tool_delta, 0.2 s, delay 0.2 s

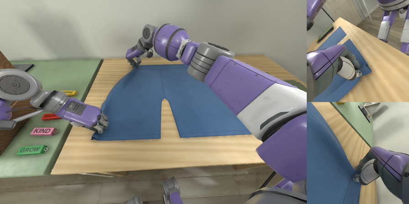R -112 359 560, -1 96 27, -100 -4 9, 2, tips 13 33 125, 21 49 125, 2 52 125, -13 48 122. L -205 357 150, 0 100 0, -100 0 10, 0, tips 14 -42 124, 19 -57 124, 4 -57 126, -12 -52 121. Base. Head -22 52. Camera 376, 0 79 62, 100 0 0

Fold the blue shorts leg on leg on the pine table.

R495488487498498499498t506538482i497477488m503489494r500499500 L497481472497501499499t506468483i501516493m501512494r500500500 B500500500
